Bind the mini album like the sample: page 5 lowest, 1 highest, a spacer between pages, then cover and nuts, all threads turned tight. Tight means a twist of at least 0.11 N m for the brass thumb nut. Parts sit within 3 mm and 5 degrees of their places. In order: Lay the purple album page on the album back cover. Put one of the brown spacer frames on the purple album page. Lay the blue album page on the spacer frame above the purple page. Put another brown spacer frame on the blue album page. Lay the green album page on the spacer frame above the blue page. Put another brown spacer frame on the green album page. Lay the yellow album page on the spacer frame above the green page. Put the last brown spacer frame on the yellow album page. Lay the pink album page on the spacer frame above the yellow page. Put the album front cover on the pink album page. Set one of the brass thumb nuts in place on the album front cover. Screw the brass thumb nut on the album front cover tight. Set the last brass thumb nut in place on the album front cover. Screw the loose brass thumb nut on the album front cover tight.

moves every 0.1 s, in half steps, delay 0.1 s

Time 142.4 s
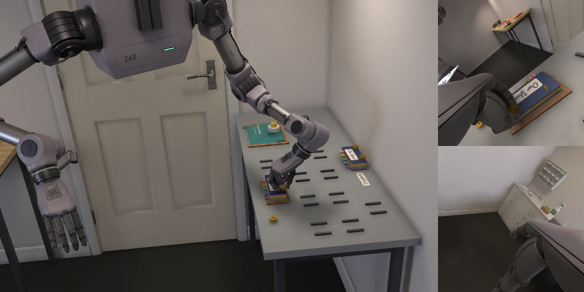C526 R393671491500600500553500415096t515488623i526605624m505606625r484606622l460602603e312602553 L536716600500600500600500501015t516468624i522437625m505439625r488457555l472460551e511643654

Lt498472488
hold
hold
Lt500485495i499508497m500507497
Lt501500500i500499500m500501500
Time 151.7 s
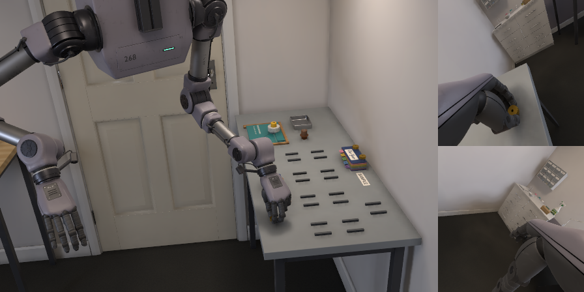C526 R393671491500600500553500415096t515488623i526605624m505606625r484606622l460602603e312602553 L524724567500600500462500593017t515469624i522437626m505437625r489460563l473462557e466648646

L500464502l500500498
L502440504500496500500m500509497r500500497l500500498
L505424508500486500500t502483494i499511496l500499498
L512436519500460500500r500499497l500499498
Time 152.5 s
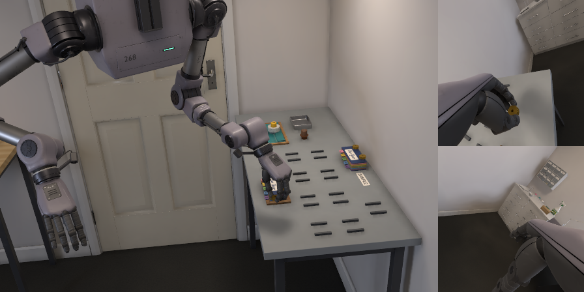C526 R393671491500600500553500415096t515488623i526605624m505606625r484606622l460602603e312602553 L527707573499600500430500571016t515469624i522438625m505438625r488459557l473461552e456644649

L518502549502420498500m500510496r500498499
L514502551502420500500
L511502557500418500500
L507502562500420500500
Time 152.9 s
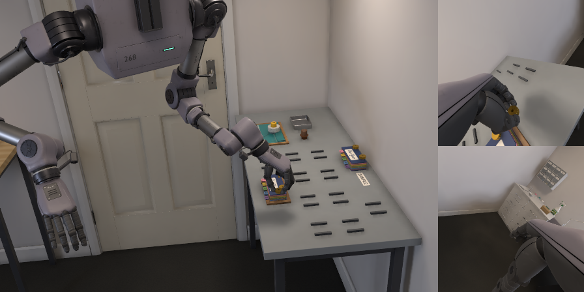C526 R393671491500600500553500415096t515488623i526605624m505606625r484606622l460602603e312602553 L531707583499600500403499523016t515469624i522438625m505438625r488457556l472460551e453643647

L504502570502420500500
L502502576502420500500
L501502580502422500500
L495502585502422500500
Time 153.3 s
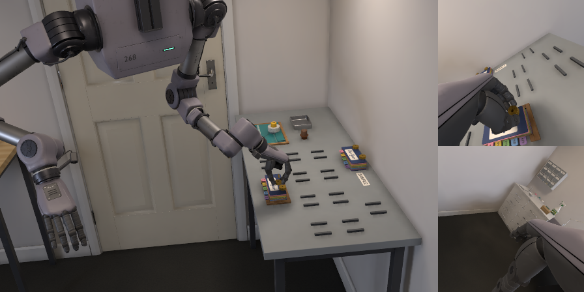C526 R393671491500600500553500415096t515488623i526605624m505606625r484606622l460602603e312602553 L532707596500600499405499467016t515469624i522438625m505438625r488457556l472460551e453644648

L493502587502420500500
L493502585502424502500
L495500579502430502500
L495500563502446502500
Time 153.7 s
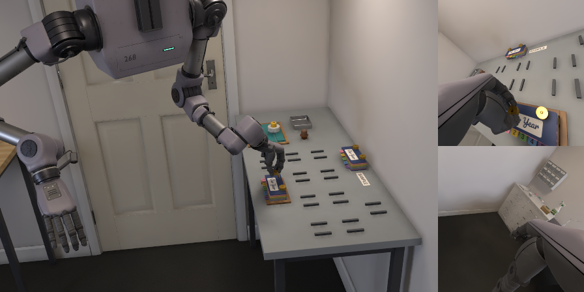C526 R393671491500600500553500415096t515488623i526605624m505606625r484606622l460602603e312602553 L531707614500600499436499423016t515469624i522438625m505438625r488457556l472460551e459644653

L496502543502462502500
L498502522502480502500
hold
hold
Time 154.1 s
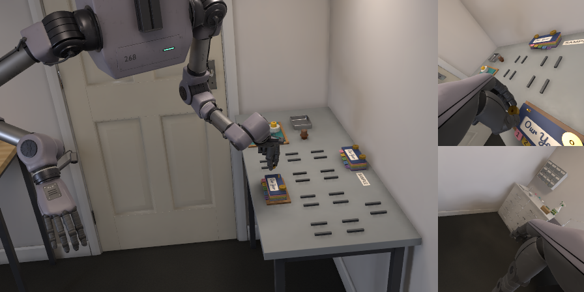C526 R393671491500600500553500415096t515488623i526605624m505606625r484606622l460602603e312602553 L530707623500600500461500408016t515469624i522438625m505438625r488457556l472460551e464644658

hold
hold
L512506497
L521510492
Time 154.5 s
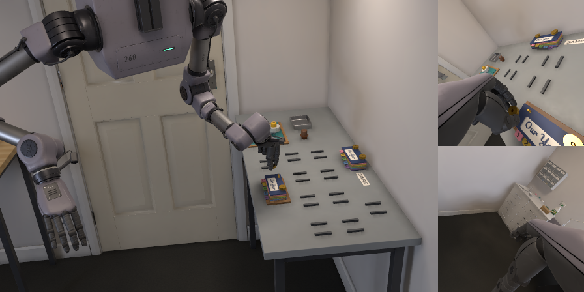C526 R393671491500600500553500415096t515488623i526605624m505606625r484606622l460602603e312602553 L530707623500600500461500408016t515469624i522438625m505438625r488457556l472460551e465644658

L527514490
L525516488
L515516493
L508514497
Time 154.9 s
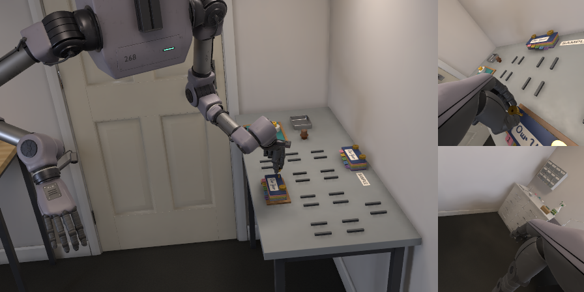C526 R393671491500600500553500415096t515488623i526605624m505606625r484606622l460602603e312602553 L535710621500600500461500408016t515469624i522438625m505438625r488457556l472460551e470645656

L500510500
L498508500
L500508500
L500506500
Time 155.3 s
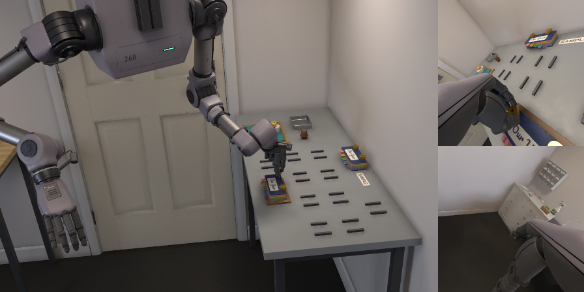C526 R393671491500600500553500415096t515488623i526605624m505606625r484606622l460602603e312602553 L535712621500600500461500408016t515469624i522438625m505438625r488457556l472460551e471646655

L500504500
hold
hold
hold
L500504500
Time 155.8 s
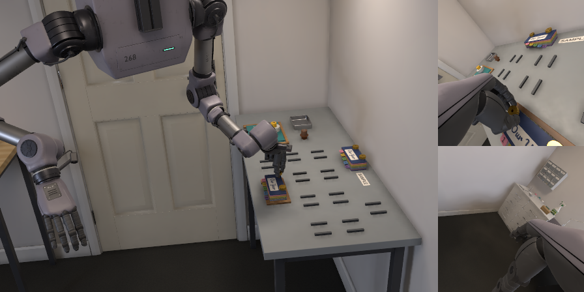C526 R393671491500600500553500415096t515488623i526605624m505606625r484606622l460602603e312602553 L535713621500600500461500408016t515469624i522438625m505438625r488457556l472460551e471646655

L500508502
L498512500
L498510500500508500500
L500506500500544500500
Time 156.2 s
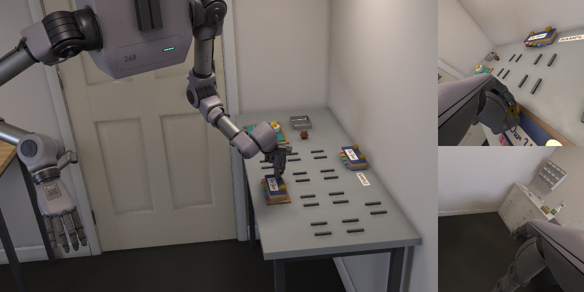C526 R393671491500600500553500415096t515488623i526605624m505606625r484606622l460602603e312602553 L535715621500600500461500408016t515469624i522438625m505438625r488457556l472460551e471646655

L500502502500584500500
L498502502500608500500
L498502502500612498500
L500502502498614498500
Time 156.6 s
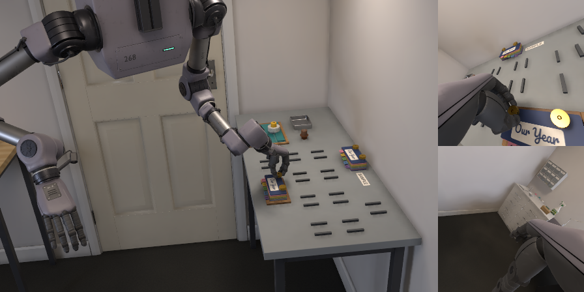C526 R393671491500600500553500415096t515488623i526605624m505606625r484606622l460602603e312602553 L535715621500600501417500444016t515469624i522439625m505438625r488457556l472460551e464641663

L500502502498614500500
L500502502498612500500
L500502502500614500500
L500502502500612500500
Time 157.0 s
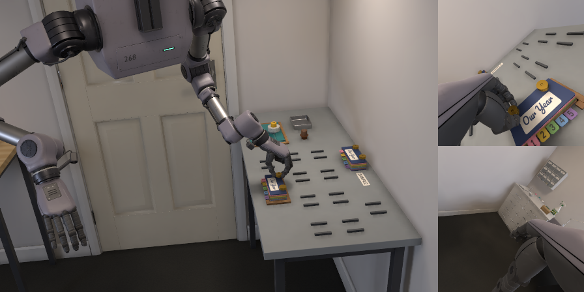C526 R393671491500600500553500415096t515488623i526605624m505606625r484606622l460602603e312602553 L535715621500600500402500520016t516469624i522439625m505438625r488457556l472460551e466630680

L500502502498604500500
L502500502498596500500
L502502502498584500500
L502502502500574500500
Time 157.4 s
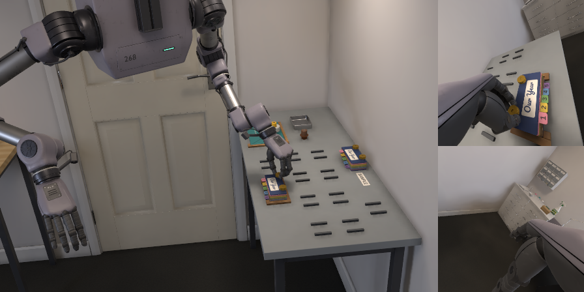C526 R393671491500600500553500415096t515488623i526605624m505606625r484606622l460602603e312602553 L535715621500600500438500579016t516469624i522439625m505438625r488457556l472460551e480620693

L502502502500574500500
L502502500500576500500
L502502500500576500500
L500502500500580502500
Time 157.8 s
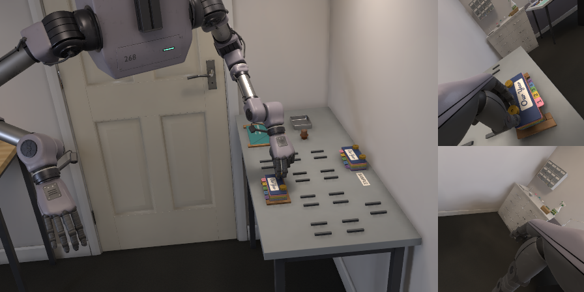C526 R393671491500600500553500415096t515488623i526605624m505606625r484606622l460602603e312602553 L535715621501600500486500599016t516469624i522439625m505438625r488457556l472460551e498614696

L500502500502588502500
L502500500500598502500
L502502498500606502500
L502502498498612502500
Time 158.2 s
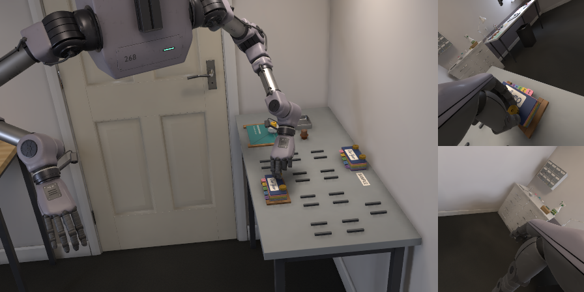C526 R393671491500600500553500415096t515488623i526605624m505606625r484606622l460602603e312602553 L535715621501600500546499589016t516469624i522438625m505438625r488457556l472460551e518609692

L500500498500614502500t501478492
L500502498500614500500
L500502498500614500500
L500500498500596502500t500486496i499507498m500505498
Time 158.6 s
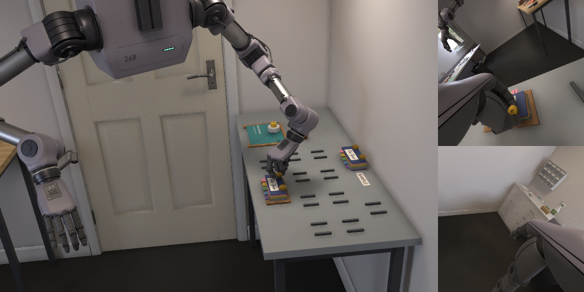C526 R393671491500600500553500415096t515488623i526605624m505606625r484606622l460602603e312602553 L535715621501600499596499530016t516469624i522438625m505438625r488457556l472460551e520621681

L500502498502558502500t500498500i500501500m500501500
L500502498502522500500t501500500i500499500m500499500
Lt501500500
Lt500500499i500499500m500499500
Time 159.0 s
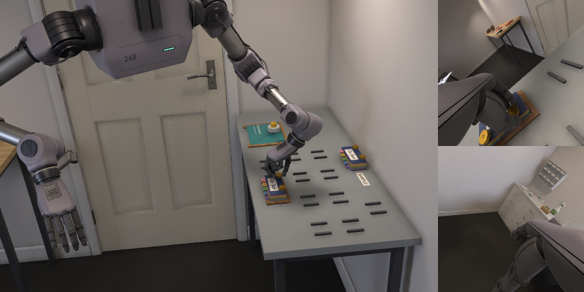C526 R393671491500600500553500415096t515488623i526605624m505606625r484606622l460602603e312602553 L535715621500600500600500494019t516471625i522437626m505437625r488457556l472460551e515631672

L500500500t500501500i500499500m500499500
Lt500504500i500496500m500496500
Lt499506500i501493500m500494500r500502504l500501503
Lt499504500r500501505l500501504
L500498500500494500500i500497500r500501505l500501505
